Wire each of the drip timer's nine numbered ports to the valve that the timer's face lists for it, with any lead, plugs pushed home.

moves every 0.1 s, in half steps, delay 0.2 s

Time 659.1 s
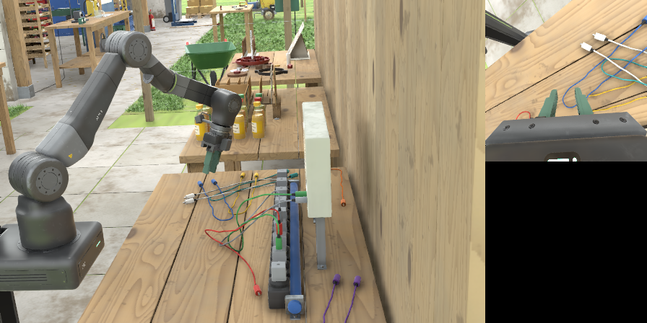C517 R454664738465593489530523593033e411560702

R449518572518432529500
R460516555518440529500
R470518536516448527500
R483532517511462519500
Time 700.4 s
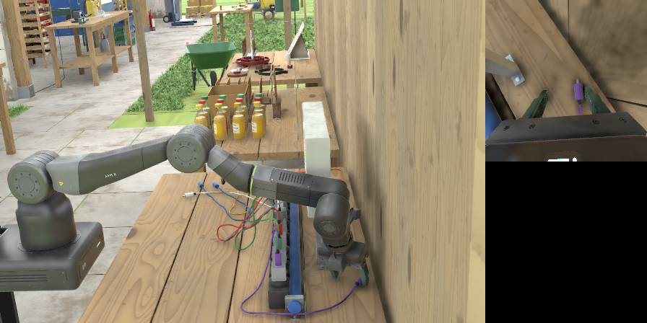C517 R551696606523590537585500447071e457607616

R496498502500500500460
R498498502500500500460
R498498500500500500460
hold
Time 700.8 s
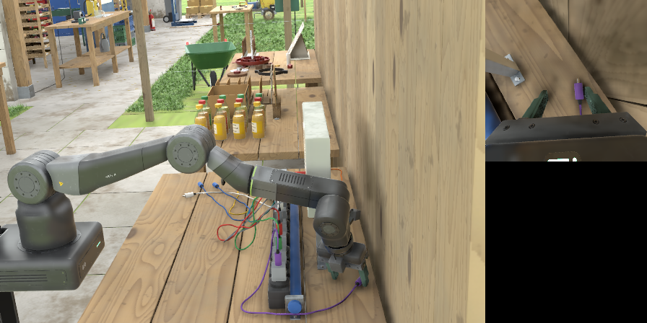C517 R551696606523590537585500447071e457607617

R498498500500500500460
R498498502500500500460
R498498502500500500470
hold
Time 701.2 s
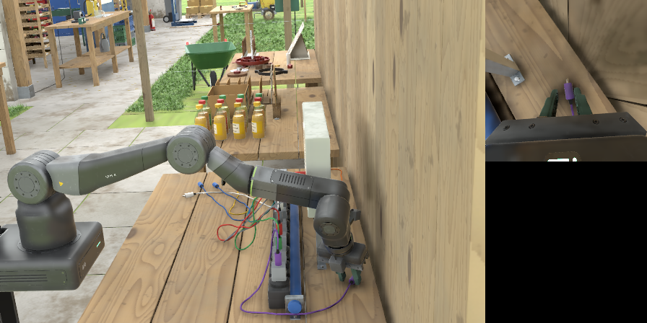C517 R551696606523590537585500447031e457607616

hold
hold
hold
hold
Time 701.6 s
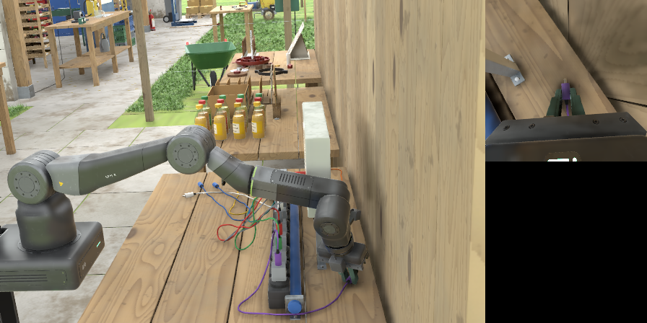C517 R551696606523590537585500447015e457607616

R498490500
R498478500
R498452500
R496428500
R496412496498502500500
R491410491498506502500
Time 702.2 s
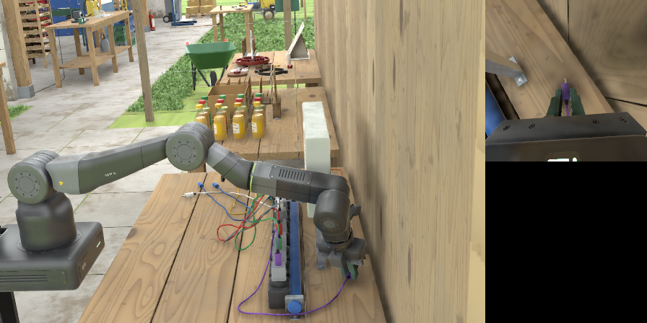C517 R551689605523590537585500447015e456601617

R480422471498512506500
R469434450497516508500
R459440427495520508500
R450438413493522509500
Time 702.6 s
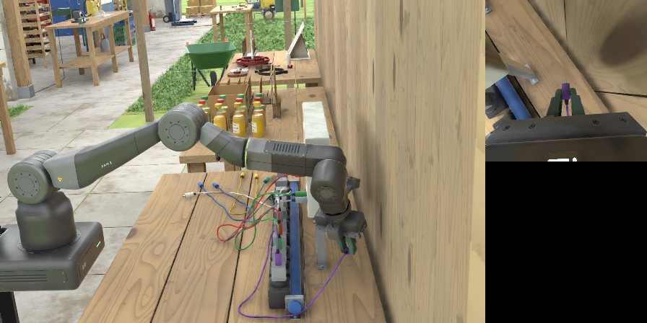C517 R548672601523591534581502441015e452589615

R446438407494522506500
R446438407494522506500
R446438407494522506500
R446440415492520505500
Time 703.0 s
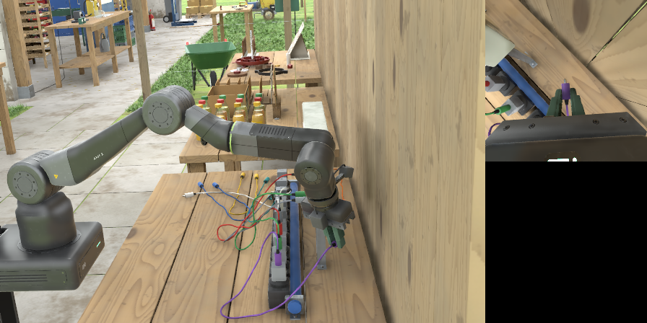C517 R538658582523593527570503429015e444577608

R440448442494520504500
R432456475494520504500
R423468517494520502500
R417478554494520500500
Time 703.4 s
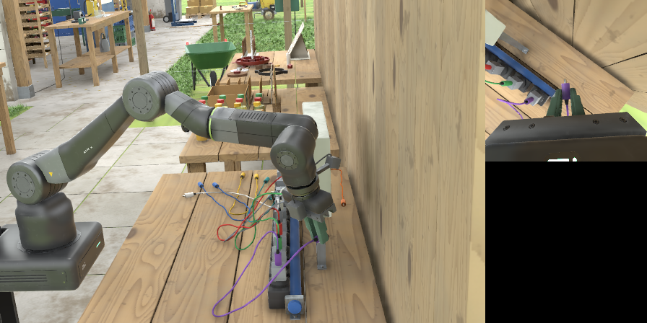C517 R526647566523595519558502418015e435564605

R413484576494520500500
R411486582496520500500
R409488584498520500500
R410490586498518500500
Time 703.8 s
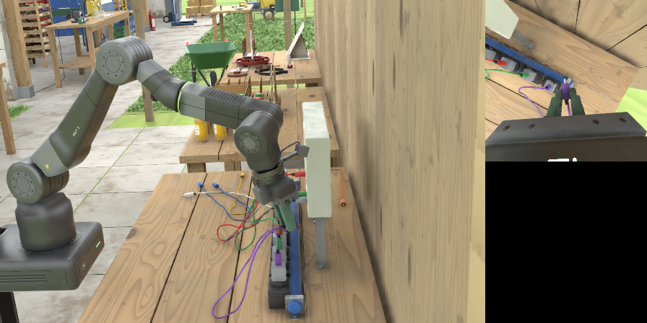C517 R508642577526596511544498410015e418543616

R412490586498518500500
R418490586498518498500
R436492587498516496500
R462496591500516496500
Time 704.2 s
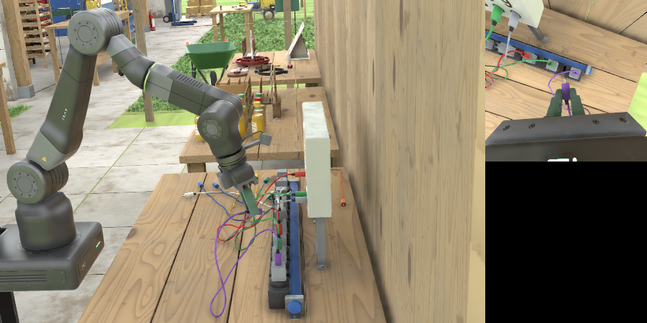C517 R489640596528596506531496405015e401530628

R501500598500516496500
R531504604502516496500
R549508607502516494500
R557508606502516494500
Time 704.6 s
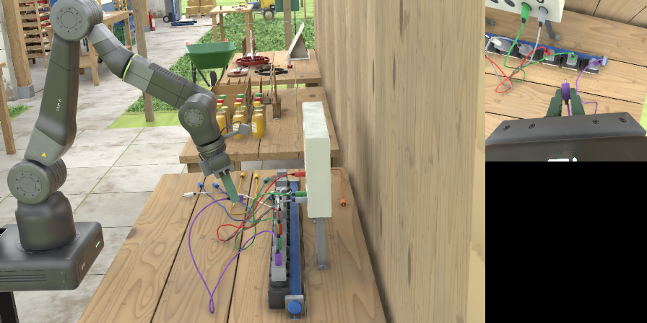C517 R484640616532595501519494402015e396527638

R557506608503514492500
R557506606505514492500
R555506602505514492500
R553506597505514492500
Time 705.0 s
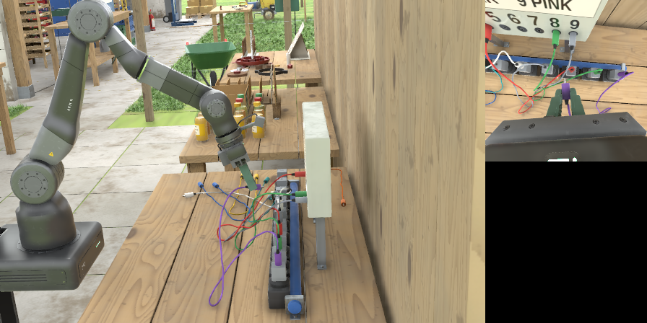C517 R497642640536593498507495400015e404531648

R545506579505512492500
R538510556506510494500
R536522528504506496500
R541534507502504496500
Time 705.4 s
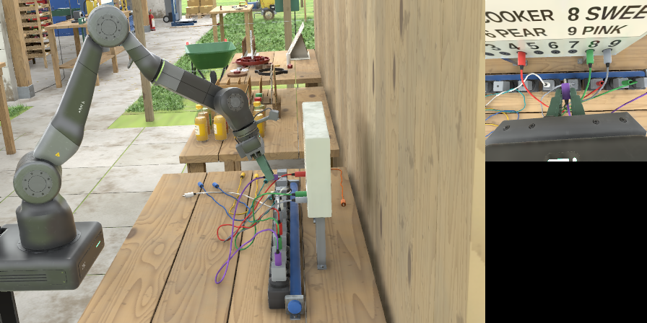C517 R508643659541591497497499400015e410536656

R532532498
R520520497
R508506497
hold
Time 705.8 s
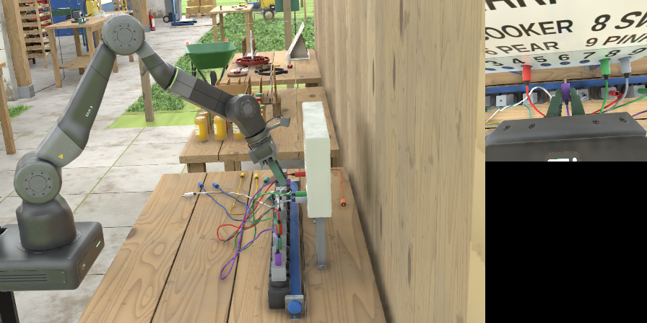C517 R516650661542590497494500400015e418541658

hold
hold
hold
R498498496
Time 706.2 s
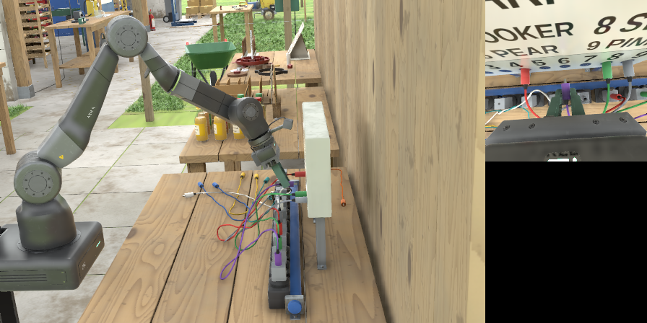C517 R516651661543590497494500400015e418542658

hold
hold
hold
hold
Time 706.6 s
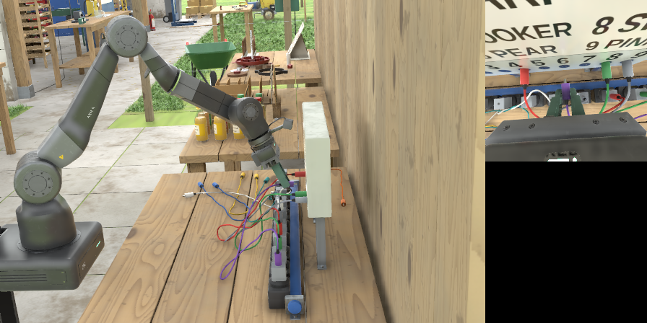C517 R516651661543590497494500400015e418542658

R502498498
R508498497
R514500499
R520498499
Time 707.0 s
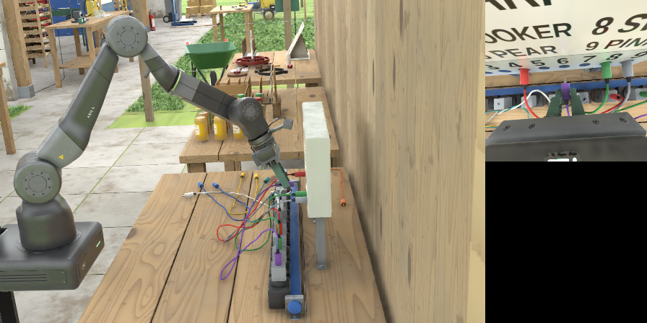C517 R517651661543590497494500400015e419542658

R520498497
R518498497
R518498497
R518498497
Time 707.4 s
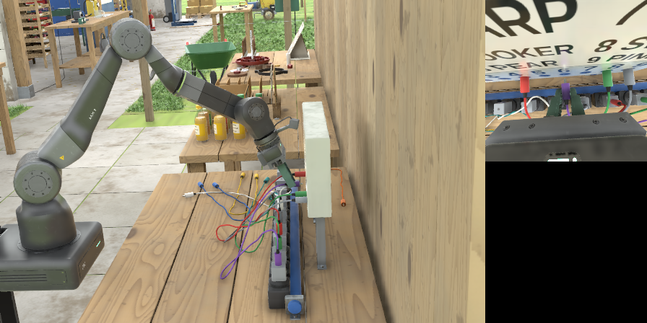C517 R521651660542590497494500400015e421544658

R518498497
R524498498
R524500498
R526500498
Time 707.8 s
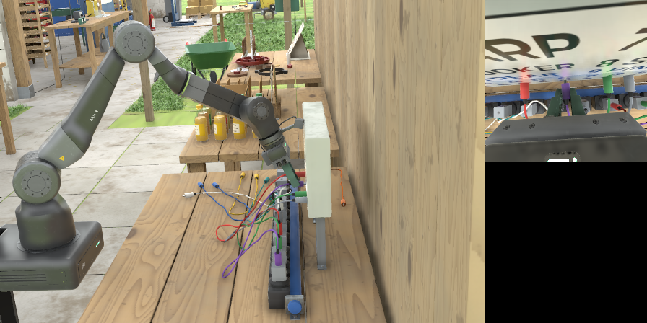C517 R524651660541591497494500400015e424546658

hold
hold
R506500500
R496500500
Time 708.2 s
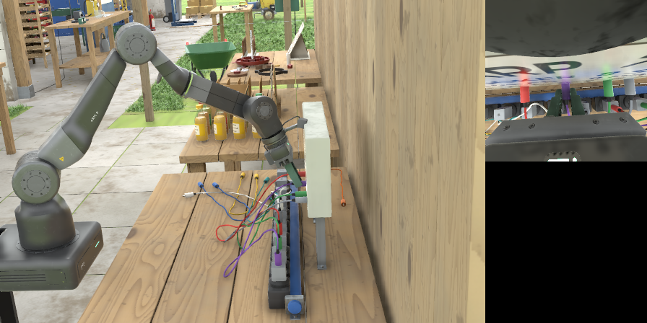C517 R525651660541591497494500400015e424547658

R492500501
hold
R494498498
hold
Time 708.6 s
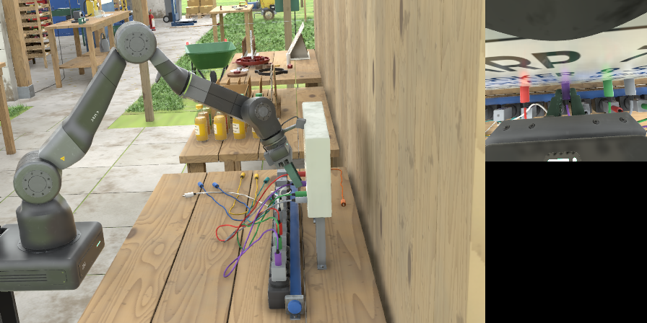C517 R525651660543590497494500400015e423546658

R494498498500500502513
hold
hold
hold
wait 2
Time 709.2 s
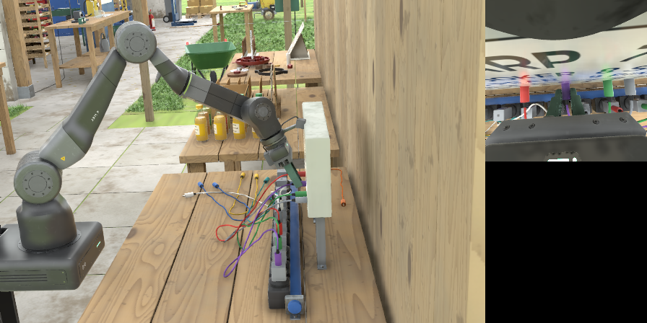C517 R524651660542590497494500400028e423546658

hold
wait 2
R492486501
R486472501
R474448502
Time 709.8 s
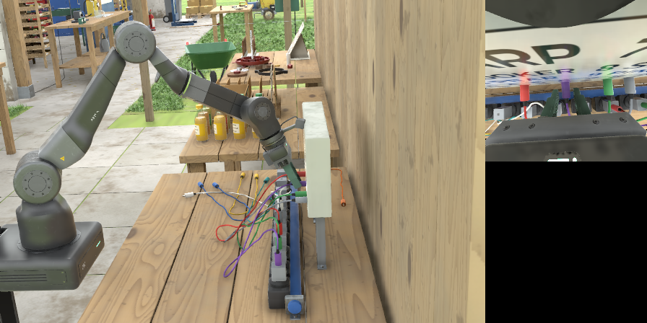C517 R524651660542591497494500400028e422545658

R464434506500496500500
R463450521500488502500
R469482538498480504500
R466508564498470506500
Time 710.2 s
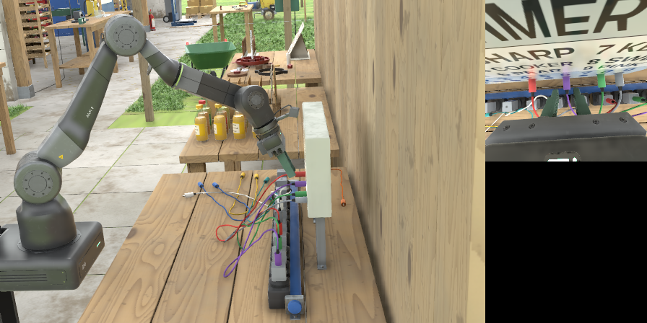C517 R518639662542591498497500400028e414538657

R458518587499462508500
R451524602499458508500
R449526608499456508500
R449528610501454508500
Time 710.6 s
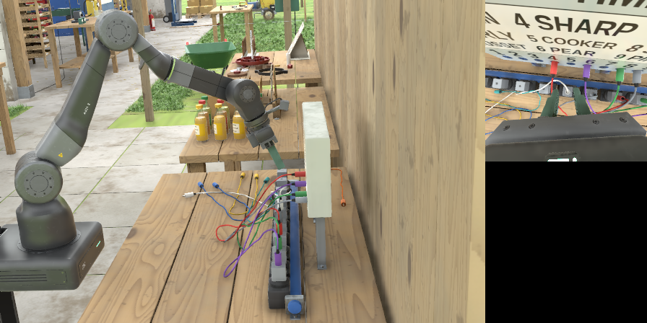C517 R511641677537593507521499402028e411538662

R449526610502454506500
R449526608502454506500
R447526608502454504500
R447526608504454504500
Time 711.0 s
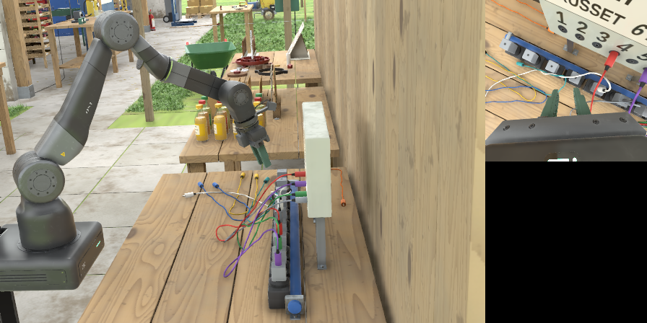C517 R500648702528594518553500415028e410540671

R449526608506454504505
R449526606508454501500
R447526606508452501500
R447524608508452501500
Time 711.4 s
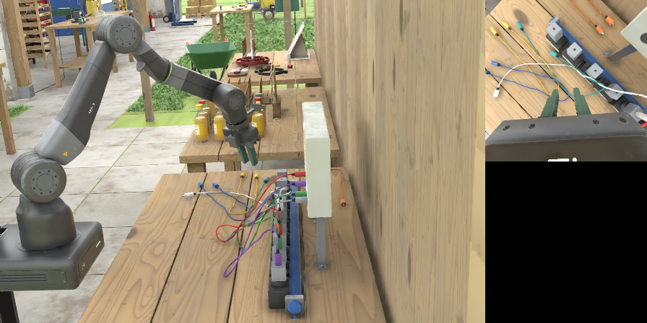C517 R489654726518594529579504438028e410544681

R449524608510454499500
R447524606510454499500
R447524606512452499500
R447524606514452497500
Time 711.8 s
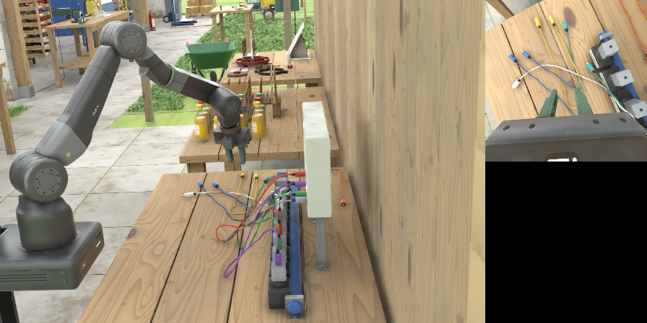C517 R478660749505592538595507470033e410550691

R449524606514454497500
R449522602516454497500
R452522595518454497500
R461518575518458497500
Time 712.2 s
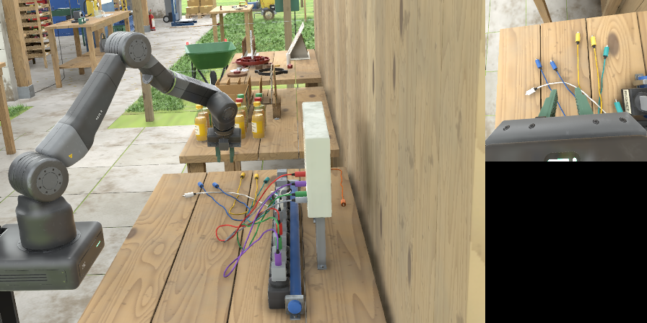C517 R467666773492588546600506506033e411560703

R471518552516464497500
R484532527512474497500
R493548511508484497500
R498542500
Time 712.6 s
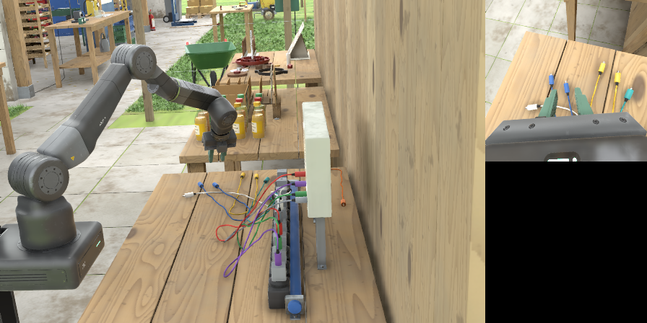C517 R459671788479583552593501536033e413569709

R498528498
R498512496
R498502498500500500500
hold
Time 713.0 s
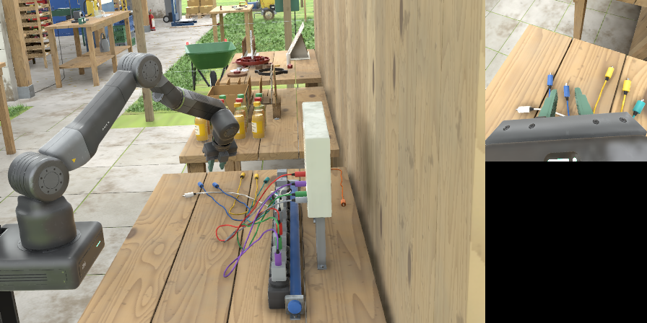C517 R459679789477582553592500540033e415573711

hold
R498506500
R496518502
R493536509
R491548513
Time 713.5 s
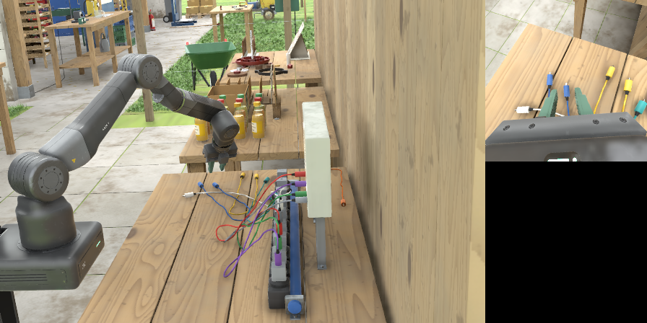C517 R459681790477582553592500540033e415575712

R491546513
R494538506500502500500
R496530500
R498524498
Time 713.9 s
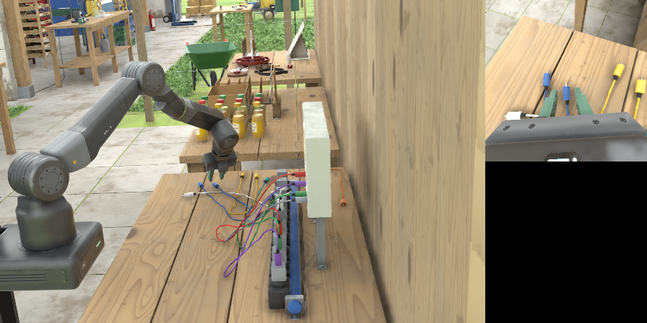C517 R457690792477582552592500540033e416582715

R498514498
R498508498
hold
hold
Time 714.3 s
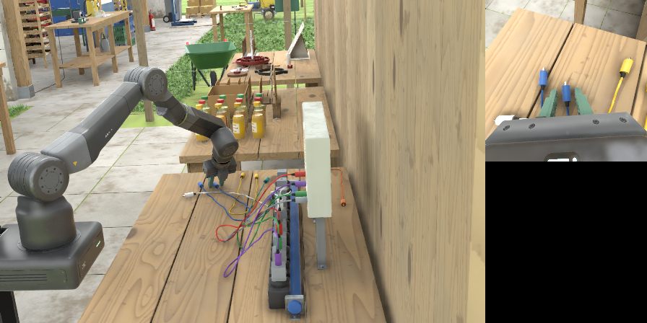C517 R457695792477582552592500539033e417584716

R498496500500500500467
hold
R498498498
hold
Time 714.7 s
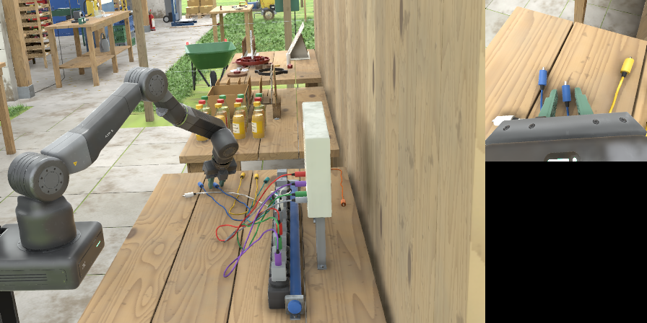C517 R457696792477582552592500539033e417584716

hold
hold
hold
hold
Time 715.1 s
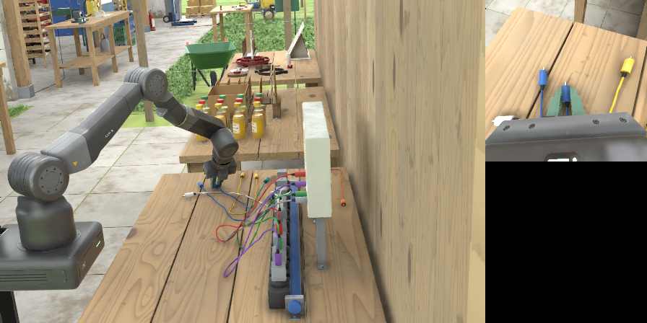C517 R457696792477582552592500539015e417584716

R500490498
R500478498
R498452498
R498430498
R500416494498498496500
R505416484493494490500
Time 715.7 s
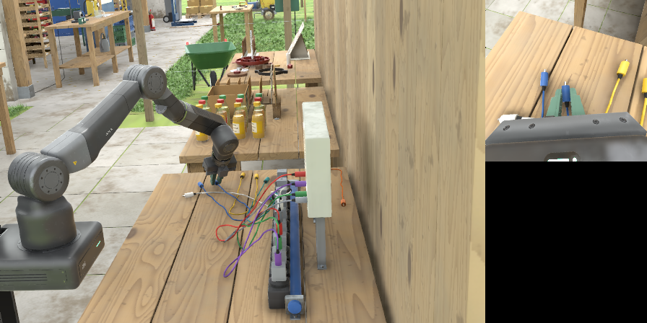C517 R457689792477582553592500539015e415578714

R518434463485488483500
R532456438478484475500
R546472413474482470500
R555478394472480466500
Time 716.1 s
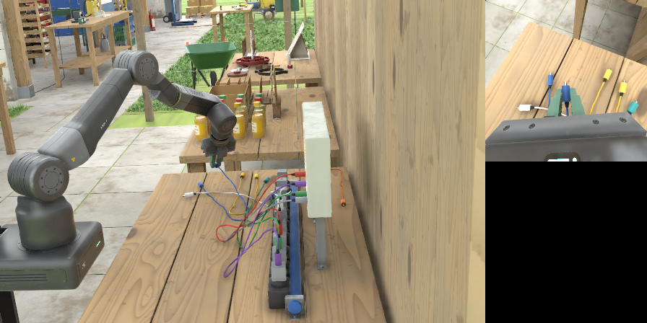C517 R460674787482588544589495545015e411568710

R558480386469480464500
R560478384469480462500
R562476384469480462500
R562476384469480464500
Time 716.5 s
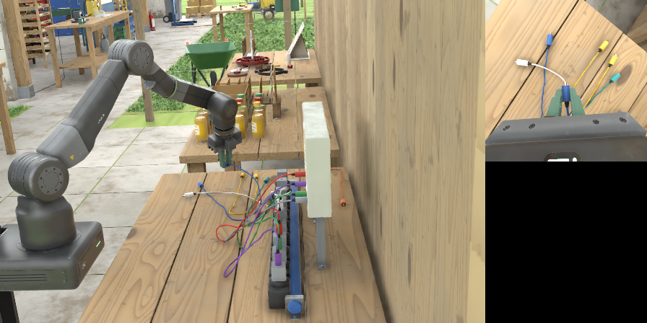C517 R472669764501597524579485560015e409559703

R562476386469478464500
R562474384469478464500
R562474386469480462500
R562472386469480462500
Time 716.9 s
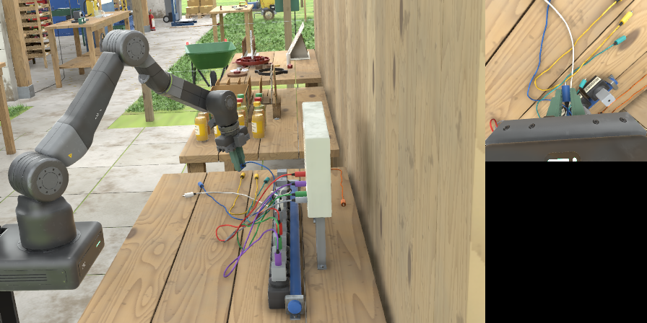C517 R486664739525597504563481575015e409552695

R562472386469480464500
R563470388469480464500
R559470392469480464500
R553472400471478464500
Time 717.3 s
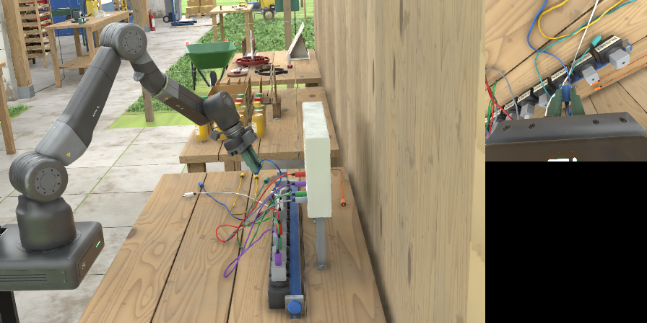C517 R500658715550586488546485588015e411547686

R545478419474480468500
R534486442476482472500
R520510467482486477500
R509536485489490485500
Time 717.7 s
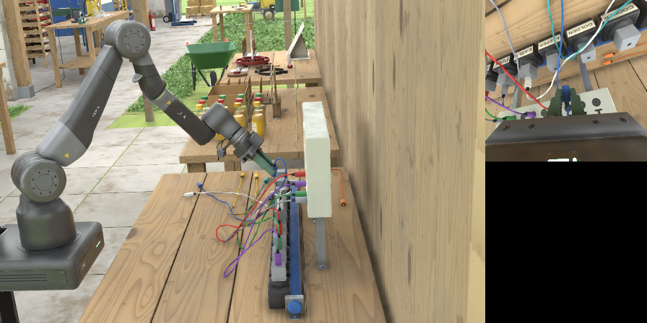C517 R511653695571567481530495595015e417547675

R502542496493494492500
R500530498
R498514498
hold
